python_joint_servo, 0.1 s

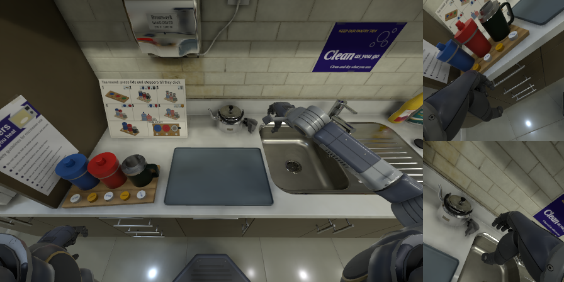R joints 58 69 -83 98 32 -55 46, 615 -255 201, 34 0 -94, 94 0 34, 71, tips 15 4 124, 21 89 125, 4 90 125, -12 90 121, -28 91 109. L joints 34 -5 53 114 43 -103 -73, 199 431 33, 0 0 -100, -100 0 0, 29, tips 15 -16 124, 15 -77 125, 6 -43 74, -10 -40 66, -22 -39 59. Torso joints 693. Base. Head 0 49. Camera 111 0 652, 66 0 -75, 0 -100 0
right.servo_j([1.021, 1.200, -1.446, 1.703, 0.563, -0.954, 0.796])
right.gripper.move(0.071)
right.move_thumb(0.015, 0.004, 0.124)
right.move_index(0.021, 0.089, 0.125)
right.move_middle(0.004, 0.090, 0.125)
right.move_ring(-0.012, 0.090, 0.121)
right.move_little(-0.028, 0.091, 0.109)
left.servo_j([0.585, -0.093, 0.920, 1.989, 0.744, -1.802, -1.270])
left.gripper.move(0.029)
left.move_thumb(0.015, -0.016, 0.124)
left.move_index(0.015, -0.077, 0.125)
left.move_middle(0.006, -0.043, 0.074)
left.move_ring(-0.010, -0.040, 0.066)
left.move_little(-0.022, -0.039, 0.059)
torso.move(0.693)
base.move(0.000, 0.000, 0.000)
head.move(0.000, 0.851)

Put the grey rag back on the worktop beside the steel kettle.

finish()
